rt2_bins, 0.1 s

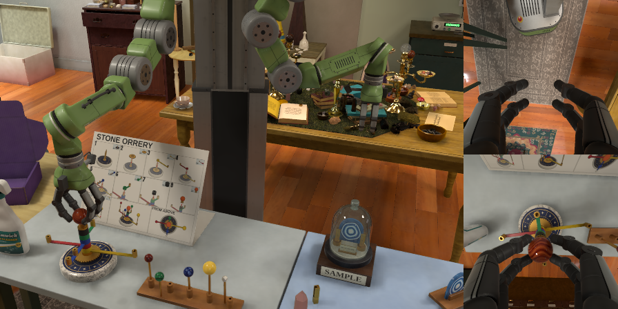R 577 -330 160, 0 0 -100, 21 98 0, 29, tips 20 -21 144, 18 23 145, -18 21 145, -18 -21 145. L 23 479 195, 0 0 -100, -98 18 0, 40, tips 18 28 147, 18 -28 147, -18 -28 147, -18 28 146. Base. Camera 1533 123 847, -88 -6 -46, -7 100 0

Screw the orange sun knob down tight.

0 128 128 128 128 128 168 197 128 128 128 128 128 128 128 128 128 128 128 128 128 128 128 128 128 128 174 128 128 128 128 128 128 128 128 128 128 128 128 128 128 128
